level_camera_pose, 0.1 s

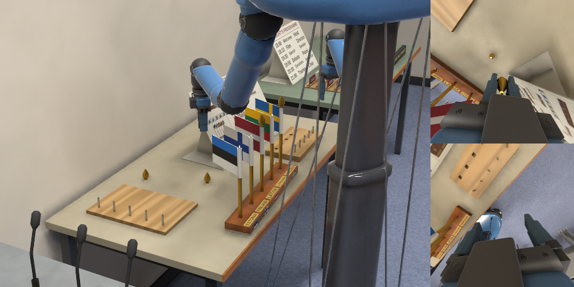R 452 832 2367, 0 100 0, 89 0 45, 94. L -51 897 2201, 2 100 -3, -18 3 98, 23. Base. Camera 1865, 0 40 92, 100 1 0
R613708842500600500589500545094 L487724800502600497482503598023 B500500500

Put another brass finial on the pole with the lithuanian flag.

L495716807502600497450503586000
